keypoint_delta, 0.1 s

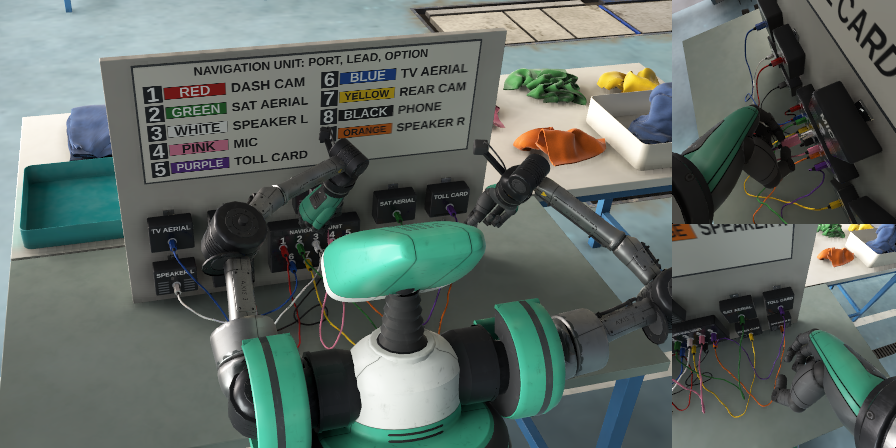R 296 978 1417, -54 84 -3, 34 25 91, 12, tips 17 28 106, 18 66 108, 6 43 75, -10 40 66, -21 39 59. L 8 1038 1499, 29 85 43, 88 -42 24, 2, tips 19 -34 106, 18 -57 107, 6 -46 62, -10 -43 55, -23 -42 51. Base. Camera 1272, 2 57 82, 100 -3 0

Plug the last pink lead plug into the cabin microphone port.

R500500500498499496502501504t500499500i500500500m500500500l500500499 L494500516501505489509501491t501491495i501507497m500500500r500500500l501499499 B500500500
